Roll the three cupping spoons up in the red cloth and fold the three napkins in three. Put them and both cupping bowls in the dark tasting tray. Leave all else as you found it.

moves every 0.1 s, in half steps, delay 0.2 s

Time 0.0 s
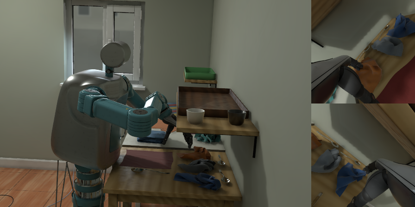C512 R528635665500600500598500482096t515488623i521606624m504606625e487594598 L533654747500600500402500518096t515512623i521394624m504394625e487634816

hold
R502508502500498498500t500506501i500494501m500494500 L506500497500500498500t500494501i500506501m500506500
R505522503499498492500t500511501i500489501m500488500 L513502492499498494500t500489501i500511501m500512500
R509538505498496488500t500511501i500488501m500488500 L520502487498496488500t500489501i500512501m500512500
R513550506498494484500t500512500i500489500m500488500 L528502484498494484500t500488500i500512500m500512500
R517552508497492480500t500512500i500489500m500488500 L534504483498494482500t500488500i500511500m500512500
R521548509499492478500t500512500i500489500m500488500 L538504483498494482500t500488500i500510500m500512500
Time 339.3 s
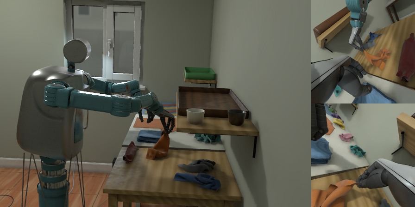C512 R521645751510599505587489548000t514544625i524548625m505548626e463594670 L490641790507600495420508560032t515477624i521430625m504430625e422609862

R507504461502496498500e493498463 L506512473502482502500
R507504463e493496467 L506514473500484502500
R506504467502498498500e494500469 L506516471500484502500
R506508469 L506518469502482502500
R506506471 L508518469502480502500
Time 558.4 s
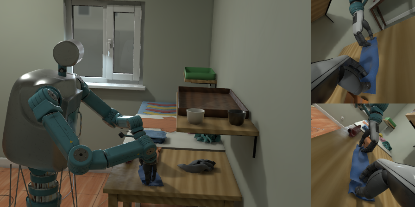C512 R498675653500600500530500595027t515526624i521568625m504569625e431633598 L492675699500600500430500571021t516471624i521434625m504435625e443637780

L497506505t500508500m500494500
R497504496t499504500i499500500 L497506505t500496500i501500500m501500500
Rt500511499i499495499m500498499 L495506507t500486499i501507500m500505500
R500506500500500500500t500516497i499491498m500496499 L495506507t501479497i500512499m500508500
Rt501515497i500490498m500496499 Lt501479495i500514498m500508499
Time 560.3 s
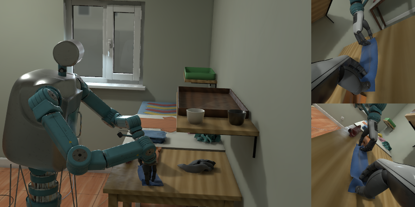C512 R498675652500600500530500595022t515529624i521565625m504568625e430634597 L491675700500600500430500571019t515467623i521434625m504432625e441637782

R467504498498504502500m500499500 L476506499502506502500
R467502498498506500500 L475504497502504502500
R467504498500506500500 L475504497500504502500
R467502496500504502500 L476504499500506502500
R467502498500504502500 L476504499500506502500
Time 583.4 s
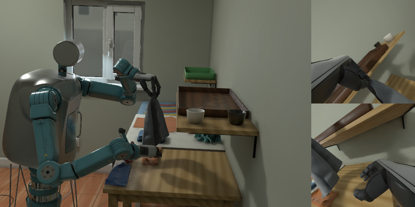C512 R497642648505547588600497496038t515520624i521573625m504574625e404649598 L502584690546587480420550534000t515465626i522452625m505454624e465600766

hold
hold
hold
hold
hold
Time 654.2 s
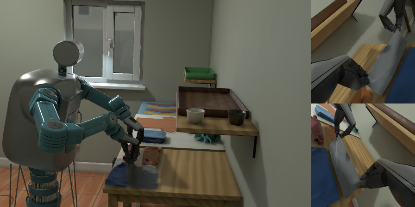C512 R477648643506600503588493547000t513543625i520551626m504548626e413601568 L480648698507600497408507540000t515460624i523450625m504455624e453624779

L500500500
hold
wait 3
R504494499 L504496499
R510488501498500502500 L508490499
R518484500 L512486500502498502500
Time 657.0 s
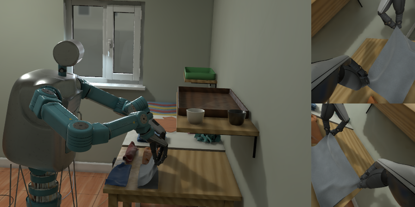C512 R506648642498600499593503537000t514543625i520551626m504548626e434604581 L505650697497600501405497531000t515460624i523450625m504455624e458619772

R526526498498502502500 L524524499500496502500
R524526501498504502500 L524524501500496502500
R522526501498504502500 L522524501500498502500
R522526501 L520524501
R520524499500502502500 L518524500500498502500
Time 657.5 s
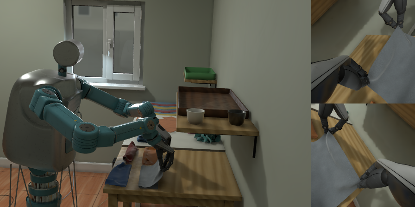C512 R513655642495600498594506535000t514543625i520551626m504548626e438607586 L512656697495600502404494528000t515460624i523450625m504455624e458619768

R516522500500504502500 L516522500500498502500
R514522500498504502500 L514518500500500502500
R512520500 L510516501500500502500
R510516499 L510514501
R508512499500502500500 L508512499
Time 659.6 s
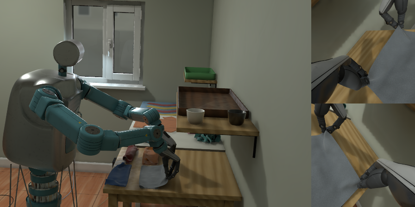C512 R519664642494600498595507531000t514543625i520551626m504548626e442611592 L518665697493600502404493527000t515460624i523450626m504455624e458621764

R480486499506500483500 L482490500496500482500
R478488499506500483500 L480490501496500482500
R478490499506502483500 L480492501496500482500e487510526
R476492499506502483500 L480494503496500482500e487510526
R474494500506502483500 L478494501496500482500e485512524
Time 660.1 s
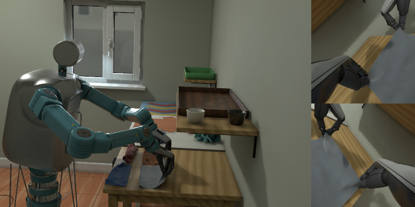C512 R515661642508600502595492531000t514543626i520551626m504547626e435612585 L514662697508600498404508527000t515460624i523450626m504455624e455624770

R472494500506500483500 L476496499496500484500
R471494498506502485500 L476496501496500484500
R474498500506502485500 L476500501496500482500
R474502500506502483500 L476502501496500482500
R474504500505500481500e465508483 L476504501496500482500
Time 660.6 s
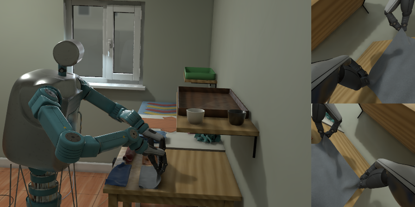C512 R509659642523597507593476529000t514542626i520551626m504547626e426614578 L509660697523597494407524526000t515460624i523450625m505455624e452628776

R473510498506500483500 L478508501494500483500
R474512500506502483500 L478512499494500483500
R476514499506502483500 L478514501496500482500
R476516499506500483500 L478514501496500482500
R478518499506500483500 L478514501496500482500
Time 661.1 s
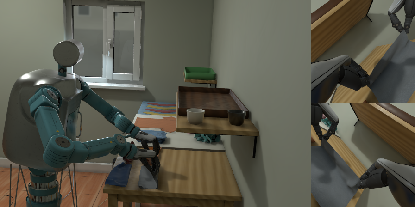C512 R502660642538592511588460526000t514542626i520550626m504547626e416617574 L503662697539592489412540524000t515460624i523450625m505455624e446634780

R480516501505502481500 L480514501496500482500
R480516501506502483500 L482516500496500484500
R480518501504500485500 L484516500496500484500
R484518500504500485500 L486516500496500486500e482512504
R486518500502500488500 L488516500496500488500e486510504
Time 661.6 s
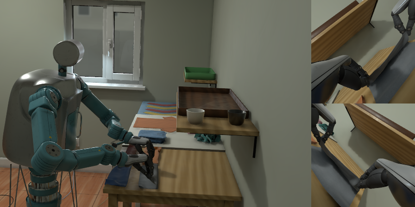C512 R497664642552584515581446523000t514542626i520550626m504547626e407623574 L499665698552584485419554522000t515460624i523450625m505455624e439639782

R488516500503500490500 L490514499496500488500
R490514499503500490500 L492512501499500490500
R492512499503500492500 L492510501499500492500
R494510499 L494508501
R498506500500500498500 L498504500500500498500
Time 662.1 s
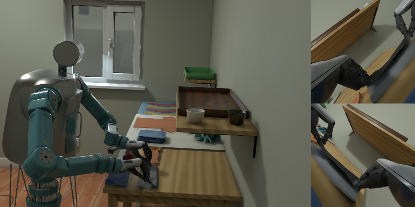C512 R494668642560578517575438522000t514542626i520550626m504547626e399629576 L496668697560578483425562521000t515460624i523450625m505455624e434643783

R500502500500500498500
hold
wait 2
R500500500
R498502500 L498502500500500498500
R496504501502500498500 L496504501
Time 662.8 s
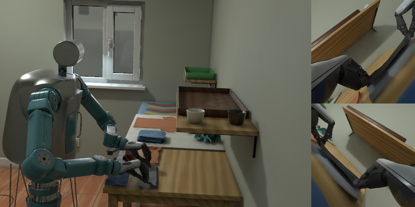C512 R494669642562577518574436522000t514542626i520550626m504547626e397631577 L496669698562577483426564521000t515460624i523451625m505455624e433643783

R494506501 L494506499498500498500
R492506499501500496500e492502501 L492508499497500496500
R492506499e492502501 L492508499
R492506499 L492506501499500496500
R494506501502500498500 L494504501
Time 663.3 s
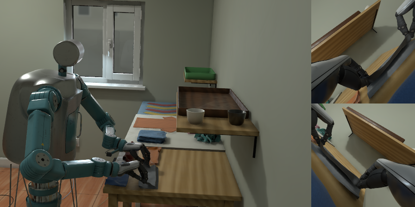C512 R492670642563575518572434521000t514542626i520550626m504547626e396632577 L494671697563575482427566520000t515460624i523451625m505455624e432644783

hold
hold
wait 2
R500498500t504525490 Lt502481492
Rt503517494i500491497m500499498 Lt501488495i497508496m500499499
R500498502t502501498i501504500m500508499 L500498498t500500499i498496500m500489501
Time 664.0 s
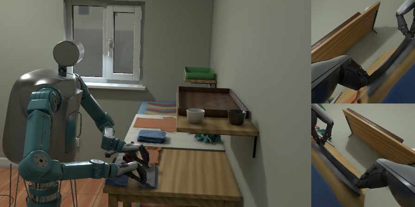C512 R491671642564574519571433521000t514542626i520550626m504547626e394633577 L493671698564574482428567520000t515460624i523451625m505455624e431645783

R500498502t501490499i501514501m500516500 Lt500509500i499485501m500486501
R502496502t501488498i500510499m500515500 L502496500t500511501i499485501m500483502
Rt501489499i500513499m500511501 Lt500510501i499490500
Rt500495499i500506499m500504500 L502498500t500504500i499498499m500495500
R500498502t500499500i500503500 L500498498i500501499
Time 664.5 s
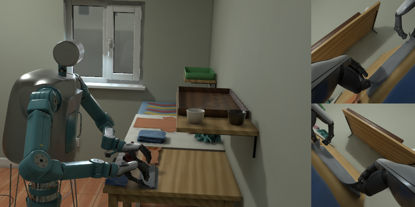C512 R492670642564574519571433521013t515533624i521559625m504562625e394633577 L494671697564574482428567520016t515468624i521436626m504438625e431645783

Rm500499500
R500498500i500499500
hold
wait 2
R492500499 L492500501
R484500498 L484498504
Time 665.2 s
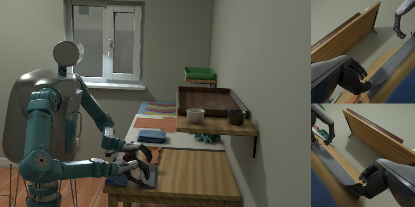C512 R492670642564574519571433521019t515530624i521563625m504564625e394632577 L494670697564574482428567520019t515470624i521437625m504436625e431645783

R480498499 L478498505
R478496499 L478496505
R480494499498500500500 L480496505
R482494499498498502500 L482494504500502502500
R484492498499498506500 L484492502503502506500
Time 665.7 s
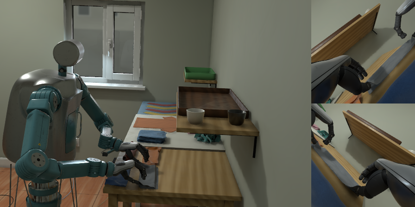C512 R487669642564574519571433521019t515530624i521563625m504564625e392631576 L489670698564574482428567520019t515470624i521437625m504436625e429645784

R486488498497498508500 L486488502503502510500e511490507
R490484499497496510500 L490484501503504510500
R492484499497496510500 L492484503503504510500
R494486501497498508500 L494486503503502508500
R494490501497498506500 L496488501501502506500
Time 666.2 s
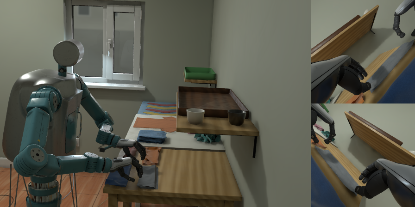C512 R483666642559579519575438524018t515530624i521563625m504564625e392626572 L485667699559579482425562523019t515470624i521437625m504436625e430644787

R498494500
hold
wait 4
R500498500
hold
hold
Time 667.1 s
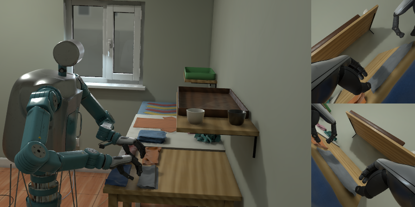C512 R482665642556581518577442526018t515530624i521563625m504564625e394622570 L485665699556581482423559524019t515470624i521437625m504436625e431643787

hold
R500496500 L498494500e486506498
R500482500e483502508 L498482500e454514490
R500466500500500498500e468500517 L500466498e431512483
R498452500e466492519 L500452500e424502476
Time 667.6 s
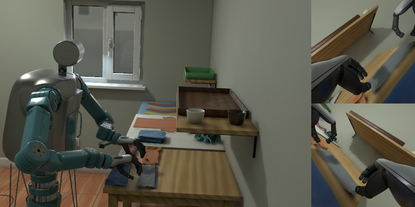C512 R482664642555581518577442526018t515530624i521563625m504564625e394622570 L484665699556581482423559525019t515470624i521437625m504436625e430643787

R500444500e472482516 L500444500e429494471
R500450500e478480515 L500450502e442484476
R500456500e480478515 L500456500500500498500e453478478
R500460500e482478515 L500460500e457474478
R500458500e482478517 L500458500e456474474
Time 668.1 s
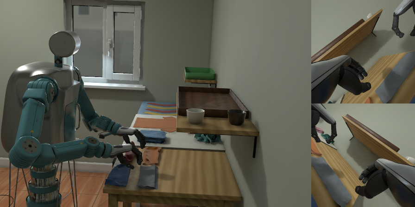C512 R482651642556581518577441526018t515530624i521563625m504564625e387619574 L484651699556581482423559525019t515470624i521437625m504436625e413643782

R500460500e482478517 L500460500e456474472
R500462500e482480519 L500462500e453474466
R500472500e481484523 L500472500e449474465
R500486500e481496525 L500486500500500502500e450486462
Re488506516 Le466498472
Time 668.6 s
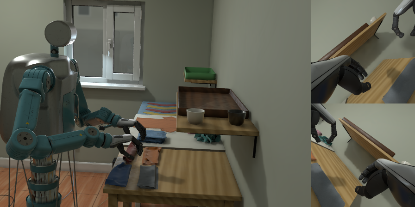C512 R482641642556581518577441526018t515530624i521563625m504564625e382613579 L485642699556581482423559525019t515470624i521437625m504436625e402636775

hold
hold
hold
R500498500 L498498500
B500502500
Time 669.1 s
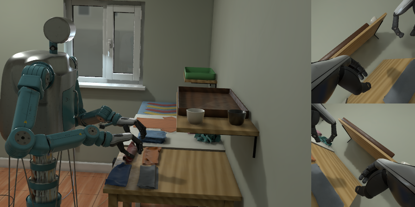C512 R482640642556581518577441526018t515530624i521563625m504564625e379613582 L485640699556581482423558525019t515470624i521437625m504436625e395635769

B502510500
B506523500
R501500504500500502500 B509537500
B512548500
B513554500
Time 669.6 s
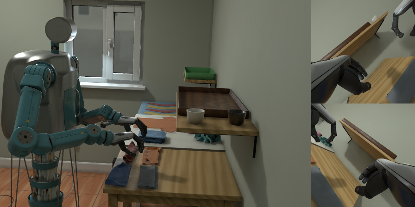C512 R484640648556581518577441526018t515530624i521563625m504564625e381613586 L486640705556581482423559525019t515470624i521437625m504436625e396635774

B514557500
B513555500
B512549499
B510540499
B507528500
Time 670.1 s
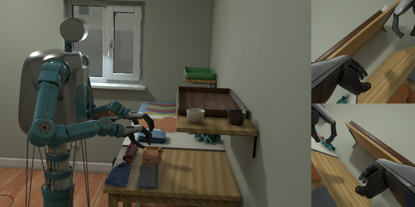C512 R493640678555581518577442526018t515530624i521563625m504564625e389612615 L495640735556581482423558525019t515470624i521437625m504436625e404635803

B503514500
hold
hold
hold
hold
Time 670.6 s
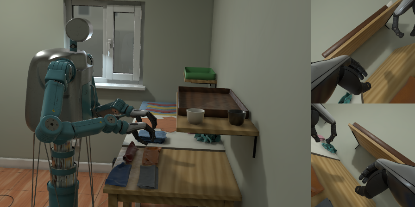C512 R496640688556581518577442525018t515530624i521563625m504564625e393612628 L498640745556581482423559525019t515470624i521437625m504436625e408634816

hold
hold
R500500500t500499500i500501500m500501500 Lt500501500i500498500m500499500
R495500509499502504500t500493500i500507500m500507500 L495500507501498504500t500507500i500493500m500493500
R488502518499504508500t500488500i500512500m500512500 L490502516503498508500t500512500i500488500m500488500
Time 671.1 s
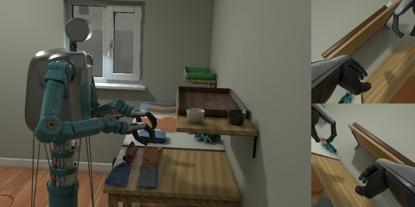C512 R496640688556581518577442525019t515530624i521563625m504564625e393612628 L498640745556581482423559525019t515470624i521436625m504436625e408634815

R483502525497506510500t500484500i500516500m500516500 L485504522504498512500t500516500i500484500m500484500
R480504529496506513500t500483500i500517500m500517500 L483504527504496514500t500517500i500484500m500484500
R476506534496508515500i500511500m500511500 L482506527504494516500
R476510534496508517500 L480508529504494516500
R476512534496508517500 L480510529504494518500
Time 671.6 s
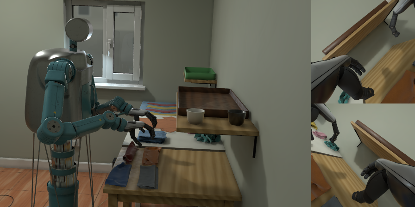C512 R492640692550585514582448524053t515513624i521581625m504581625e394615630 L495641749550585485418552524053t515487624i521419625m504419625e408634818

R476512534496508517500 L480512527504494518500
R478514531497508519500 L479514523504494518500
R478514531497508519500 L479514523504496516500
R478514529496508517500 L481514521504496516500
R480516527496508517500 L481516521504494518500
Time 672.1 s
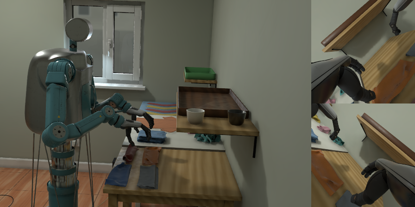C512 R485644701536593508591463518064t515507624i521586625m504586625e397621638 L488644757536593491409537521064t515493624i521414625m504414625e406634820

R479520525496508517500 L480518517504494518500
R479520523496508517500 L480520517504496516500
R479522525498508516500 L480522517504496516500
R481524523498508516500 L480524517502496516500
R481528523498508514500 L482528515502496516500
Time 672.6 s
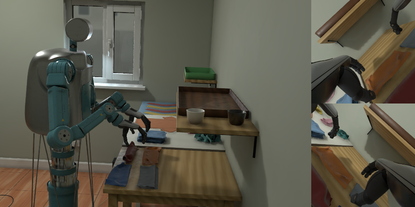C512 R479649707523597503596477512064t515507624i521586625m504586625e400627648 L483649762523597495405524519064t515493624i521414625m504414625e404634821

R481528521498508514500 L482530513504496516500e497498506
R482530519500508516500 L482530513504496516500
R484530518500508514500 L483530510502496514500
R486528514500506512500 L485528508502496512500
R488522512499504510500e504506514 L487522506501498510500
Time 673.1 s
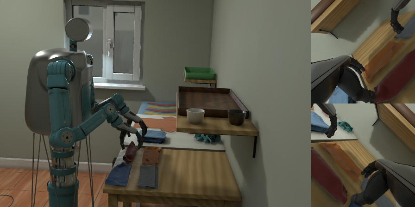C512 R474656713510600501599490505064t515507624i521586625m504586625e400631657 L478656766510600499402510516064t515493624i521414625m504414625e403633823

R491518507499504508500e505504509 L490518503501498508500
R495514507499504506500 L494514503501498506500
L496506503
R498502500 L498502500500500502500
hold
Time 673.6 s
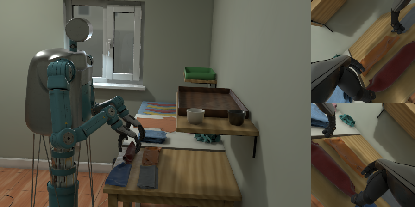C512 R471662716500600500600500500064t515507624i521586625m504586625e400633661 L474662768501600500401501513064t515493624i521414625m504414625e401634822

hold
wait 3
R500500498 L500500498
hold
hold
hold
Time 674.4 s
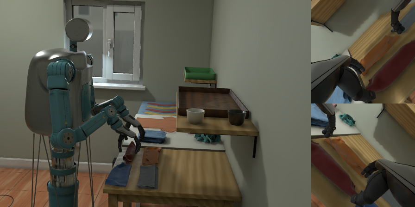C512 R470662716500600500600500500064t515507624i521586625m504586625e400633661 L474662767500600500401500513064t515493624i521414625m504414625e401634822

R500510500 L500508500
R498518498 L500518500
R496526499 L500526500
R496528501 L500528500
R496530501 L498528502
R498528500 L500528502
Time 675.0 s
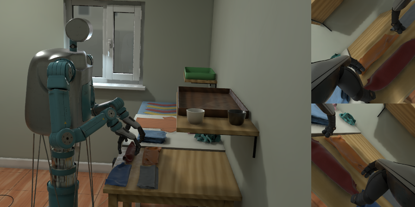C512 R470665716500600500600500500064t515507624i521586625m504586625e399633660 L474665767500600500401500513064t515493624i521414625m504414625e400634822

R498528498 L500528500
R498526498 L500528500
R498522500 L500522500
R498518500 L500516500
L500510500
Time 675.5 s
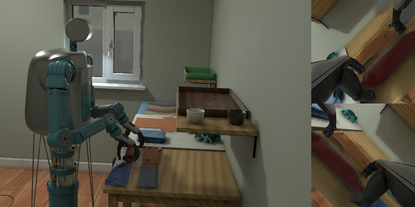C512 R469672715500600500600500500064t515507624i521586625m504586625e396633660 L474672767500600500401500513064t515493624i521414625m504414625e398634823

hold
hold
hold
Rt500507500i500495500m500495500 Lt500493500i500505500m500505500
hold
Rt500506500i500495500m500495500 Lt500494500i500505500m500505500
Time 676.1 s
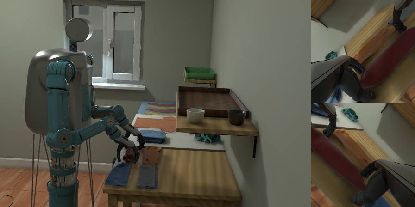C512 R469675715500600500600500500064t515507624i521586625m504586625e396633660 L474675767500600500401500513064t515493624i521414625m504414625e398634823

Rt500505500i500495500m500495500 Lt500495500i500505500m500505500
Rt500504500i500495500m500495500 Li500505500m500505500
Rt500504500i500495500m500495500 Lt500496500i500505500m500505500
Rt500504500i500495500m500495500 Lt500496500i500505500m500505500
Rt500504500i500495500m500495500 Lt500496500i500505500m500504500
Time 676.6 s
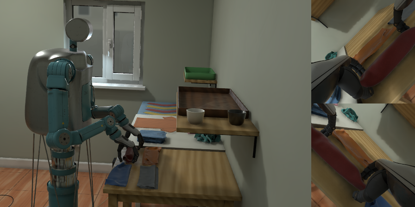C512 R469675715500600500600500500047t515516624i521578625m504578625e396633660 L474675767500600500401500513048t515484624i521422625m504422625e398634823

Rt500504500i500495500m500495500 Lt500496500i500505500m500504500
Rt500504500i500495500m500495500 Lt500496500i500505500m500504500
Rt500504500i500495500m500495500 Lt500496500i500505500m500504500
Rt500504500i500495500m500495500 Lt500496500i500505500m500504500
Rt500504500i500495500m500495500 Lt500496500i500505500m500504500
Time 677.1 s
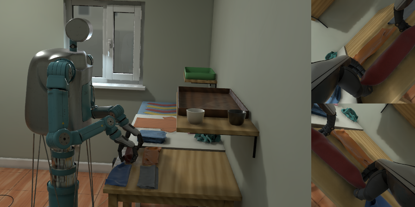C512 R469675715500600500600500500033t515522624i521570625m504570625e396633660 L474675767500600500401500513034t515478624i521430625m504429625e398634823

Rt500504500i500495500m500495500 Lt500496500i500505500m500504500
Rt500504500i500495500m500495500 Lt500496500i500505500m500504500
Rt500504500i500495500m500495500 Lt500496500i500506500m500504500
Rt500504500i500494500m500495500 Lt500495500i500506500m500504500
Rt500505500i500494500m500495500 Lt500495500i500507499m500504500
